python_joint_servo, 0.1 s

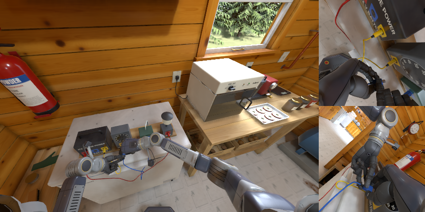R joints 6 39 -71 67 96 -38 -82, 409 206 102, 12 49 -86, -20 87 46, 4, tips 16 33 124, 16 59 126, 7 45 63, -10 43 56, -22 42 51. L joints -43 -22 54 111 39 -76 106, 391 214 91, 50 -76 -42, 0 -48 88, 5, tips 15 -35 124, 29 -54 126, 8 -56 126, -10 -43 56, -22 -42 51. Torso joints 720. Base. Head 0 42. Camera 117 1 738, 74 0 -67, 0 -100 0
right.servo_j([0.099, 0.677, -1.246, 1.170, 1.667, -0.666, -1.426])
right.gripper.move(0.004)
right.move_thumb(0.016, 0.033, 0.124)
right.move_index(0.016, 0.059, 0.126)
right.move_middle(0.007, 0.045, 0.063)
right.move_ring(-0.010, 0.043, 0.056)
right.move_little(-0.022, 0.042, 0.051)
left.servo_j([-0.750, -0.381, 0.941, 1.941, 0.688, -1.324, 1.846])
left.gripper.move(0.005)
left.move_thumb(0.015, -0.035, 0.124)
left.move_index(0.029, -0.054, 0.126)
left.move_middle(0.008, -0.056, 0.126)
left.move_ring(-0.010, -0.043, 0.056)
left.move_little(-0.022, -0.042, 0.051)
torso.move(0.720)
base.move(0.000, 0.000, 0.000)
head.move(-0.002, 0.733)

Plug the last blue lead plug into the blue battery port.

right.servo_j([0.095, 0.676, -1.244, 1.166, 1.670, -0.665, -1.429])
right.gripper.move(0.000)
right.move_middle(0.006, 0.045, 0.063)
left.servo_j([-0.749, -0.382, 0.940, 1.943, 0.689, -1.322, 1.845])
left.gripper.move(0.000)
left.move_thumb(0.019, -0.069, 0.108)
left.move_index(0.020, -0.037, 0.119)
left.move_middle(0.005, -0.037, 0.116)
left.move_ring(-0.010, -0.044, 0.055)
left.move_little(-0.021, -0.041, 0.051)
head.move(0.000, 0.732)
